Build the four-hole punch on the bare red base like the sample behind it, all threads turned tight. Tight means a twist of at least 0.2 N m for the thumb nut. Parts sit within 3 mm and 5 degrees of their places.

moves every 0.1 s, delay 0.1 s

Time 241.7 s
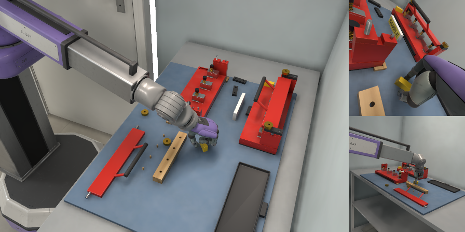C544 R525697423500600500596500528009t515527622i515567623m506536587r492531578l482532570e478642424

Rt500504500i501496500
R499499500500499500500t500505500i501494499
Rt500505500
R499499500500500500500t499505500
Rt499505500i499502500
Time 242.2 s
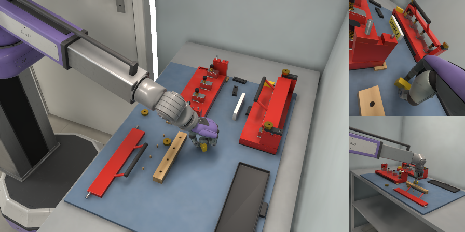C544 R525697423500600500596500529002t515532622i516562622m506537587r492531578l482532570e478642424

Rt500504500
Rt500505500
Rt500505500i500502501
Rt500500499i500503501
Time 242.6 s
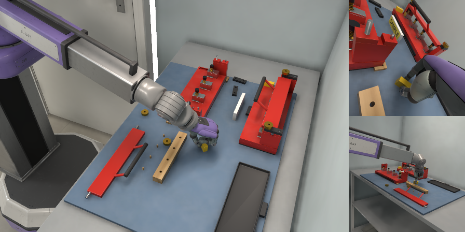C544 R525697423500600500596500528000t515536622i516564622m506537587r492531578l482532570e478642424

Rt500504498i500501500m500499499r500500499l501500500
Rt501508496i501495499m500498496r500499496l501500497
Rt501513496i501489498l502499496
Rm500498496r500499496l502499496
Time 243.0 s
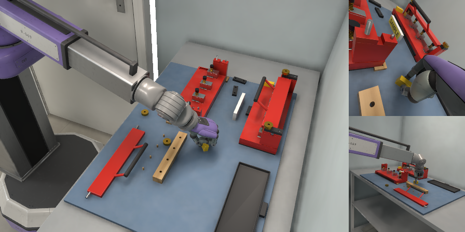C544 R525697423500600500596500528000t515540621i516565622m506536585r492531576l482532568e478642424

R499496500i501490498m500498496r500499496l502499496
R499491500t501511496m500498496r500499496l501499496
R499482500m500498496r500499496l501499496
R499470500t501512495m500499496r500499496l501499496
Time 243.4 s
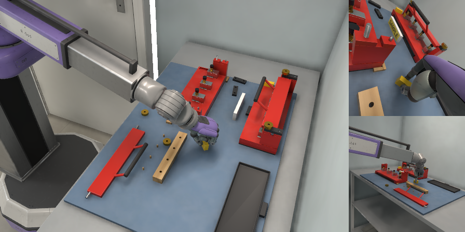C544 R525695423500600500596500528000t515540622i515564622m506535582r492530573l484531564e478641424

R499460500m500499496r500499496
R498455500m501499496r500499496l500500498
R499455502500502500500t501511496m501499496r500499496
R500458507500505500500i502490498m500499496r500500496l500501499
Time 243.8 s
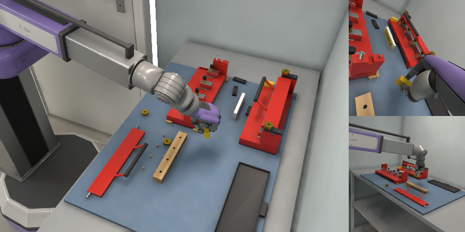C544 R525679423500600500596500528000t515541621i515565623m507534579r492528568l484530559e477629425

R501467518500512500500m500499496l500501499
R501480532500521500500m500499496r500500497l500501499
R502490544500528500500m500499496r500500497
R503496550500532500500m500499496
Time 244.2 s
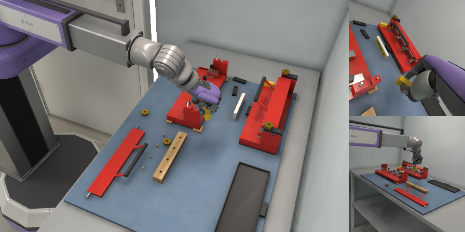C544 R525668432500600500600500507000t515541621i516565623m507533574r492528565l483531557e476617435

R504498553500534499500
R504499553500535499500
R504499553500535499500
R504499553500536500500
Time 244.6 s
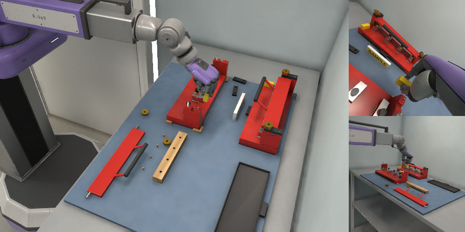C544 R527667454500600500592500460000t515541621i516565623m507532571r492528565l483531557e475617464

R504499552500536500500
R504499552500535500500
R504499552500535499500
R504499552500535500500
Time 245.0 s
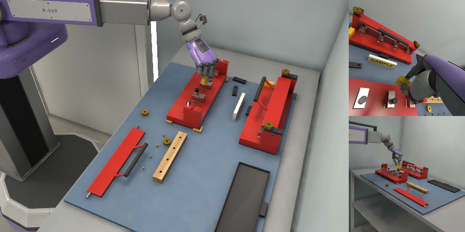C544 R529667475501600499562499421000t515541621i516565623m507532571r492528564l483531557e482617492

R504499551501535500500
R504499552501536500500
R503500552501536501500
R504500552501535501500
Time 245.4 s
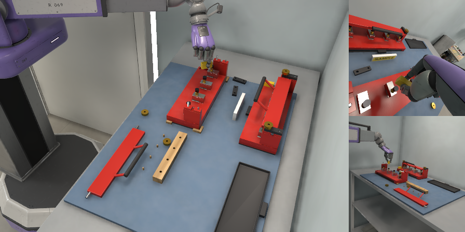C544 R530667497502600499516499401000t515541621i516565623m507532571r492528564l483531557e494617517

R504501550501534501500
R504503548501532501500
R503512538501526501500
R502524525501518501500
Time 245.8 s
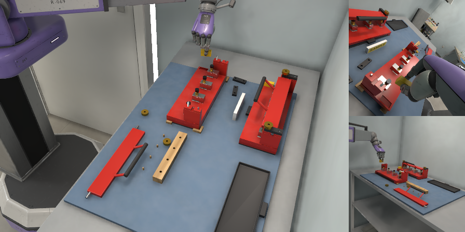C544 R532668517502600498471499404000t515541621i516565623m507532571r492528564l483531557e509617538

R500534512501509501500
R500538504501504501500
R499534500
R499522499
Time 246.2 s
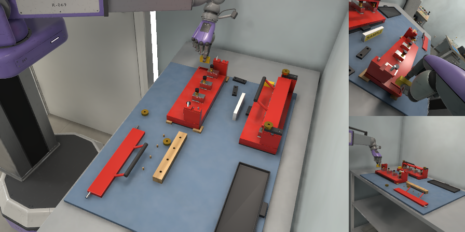C544 R532682522500600498459499409000t515541621i516565623m507532571r492528564l483531557e515628543

R499511499
hold
R499500499
hold
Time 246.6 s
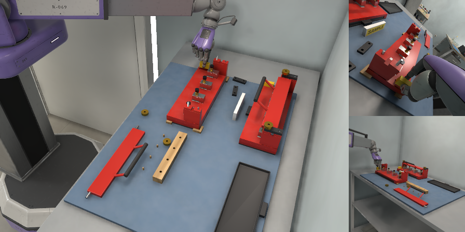C544 R532687522500600499459499409000t515541621i516565623m507532571r492528564l483531557e516634543

hold
R499499498505500500500t502511496m500500499r499501498
R499500497510501500500
R499500496512501500500
R499501496511501500500
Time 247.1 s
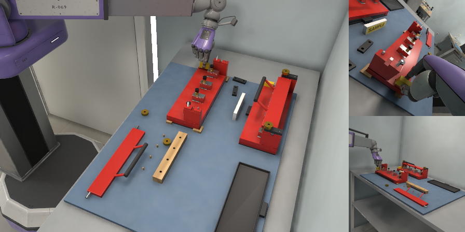C544 R532687522500600503459503409000t515541622i516565623m507533571r492529564l483531557e516633540

R499501497507501500500
R499501499
R499502500501500500500
R499502499
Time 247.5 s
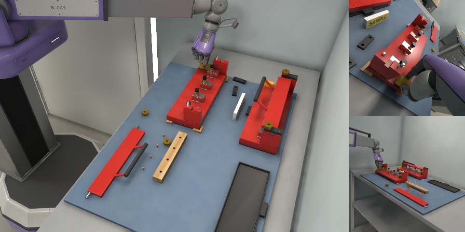C544 R532688521500599515458514411000t515541622i516565623m507533571r492529564l483531557e516632535

R499501497
R500500496
R500500498497500500500
R500501500494500500500
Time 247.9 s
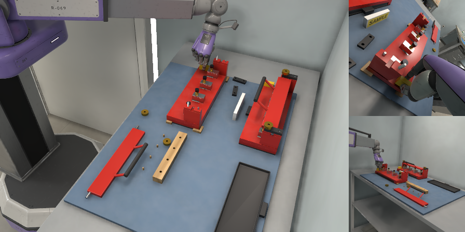C544 R532689521500599516458514411000t515541622i516565623m507533571r492529564l483531557e516633534

R499502502493500500500
R499502502492500501500
R499502503490500501500
R499503505488500501500
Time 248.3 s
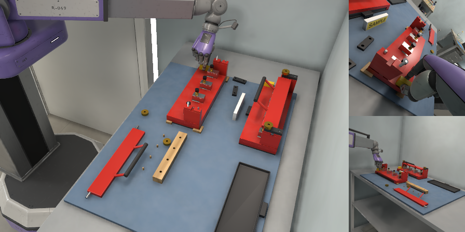C544 R532690521499600507458506410000t515541622i516565623m507533571r492529564l483531557e517635538

R499502503491500500500
hold
R499499500500500500500
Rt503511495m500500499
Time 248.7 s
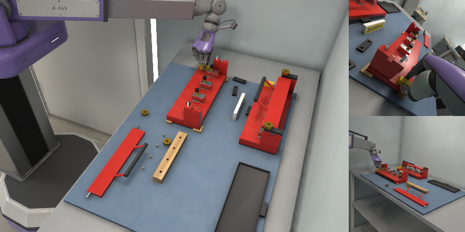C544 R532691522499600495458495410000t515541622i516565623m507533571r492529564l483531557e517639544

hold
Rt501506498i500495499r500500499
R499499499500499500500t499500500i500499500m500500501r500500499l499500500
Rt499499500i500501500r499500500l499500500
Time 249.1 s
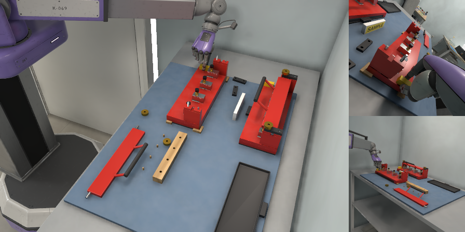C544 R532691522498600495458495410000t516541621i516565623m507533570r492529564l483531557e517638544

R499499499500500500500t500499500r499500500l501500500
Rt500499500i500501500r500501500l501500500
Rt500499500i500501500r501500500
R499496500t500495500i500505500r500500501l500500501
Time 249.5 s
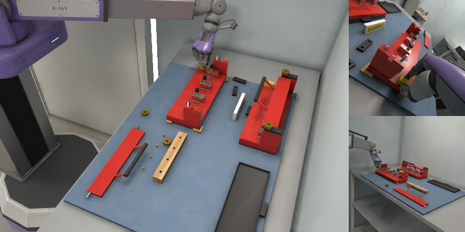C544 R532691522498600495458495409000t515539622i516567623m507533571r491529564l482531556e517638544

R499490500t500489500i500507500m500500506r500501504l500500505
R499486500t500488500i499506500m500501505r500501506l500500509
R499484499m500502511l500501510
R499487499i499500500m500502507r500500506l500501505
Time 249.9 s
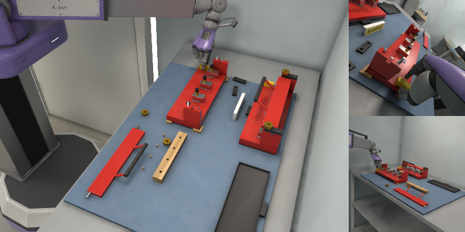C544 R532688522498600495458495409008t515530622i516573623m507533575r492530568l482531561e517636544

Rt500498500m499502506r499500505l500502504
Ri500498500m499501503r499500505l500501502
Ri500497500m500501503r500501503l500501502
Ri500497500m500501503r500501502l500500502
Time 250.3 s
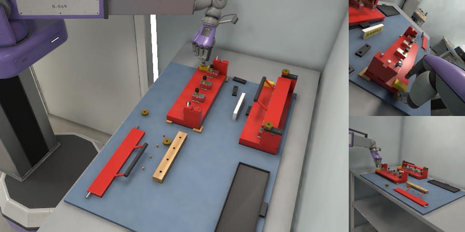C544 R532685522498600495458495409013t515525622i515573623m506535583r491530575l482532567e517633544

Rl501500503
Rt500496501i500504501m499503505r500501501
Rt500486502i500516500m499510519
Rt500474501i503524498m498536533l500500501
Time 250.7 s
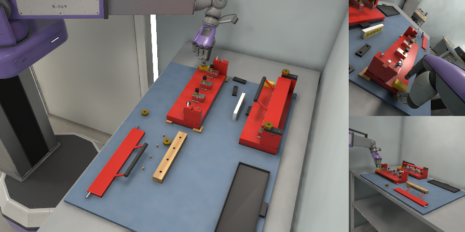C544 R532685522498600495458495409017t515523622i515573623m506537589r492531578l482532570e517633544

Rt500471499i506526496m498557531
Rt500478498i506518496m499551518
Ri506509497m503532503
Rm503517499
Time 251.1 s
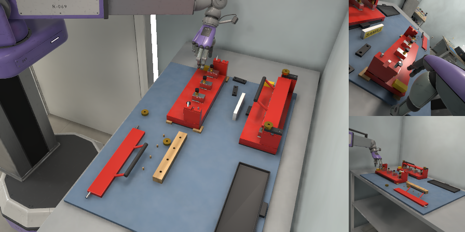C544 R532685522498600495458495409085t515494623i520600620m504589624r492531578l482532570e517633544

Ri502501500
R499498499t500502500i500499501m501497500
R498495498t500505500i500496502m500490500
R496490495500499500500t500509500i500493502m500487500
